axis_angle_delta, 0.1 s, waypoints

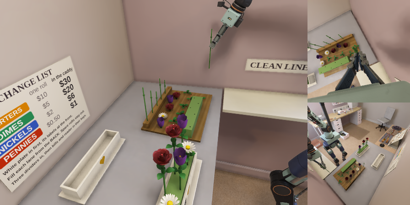R 534 -380 317, 47 -10 -87, -20 -98 1, 3. Base. Camera 476 636 615, 32 -78 -54, -94 -33 -8

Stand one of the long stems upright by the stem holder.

gripper: 0.0
base: 2.6 1.2 0.0
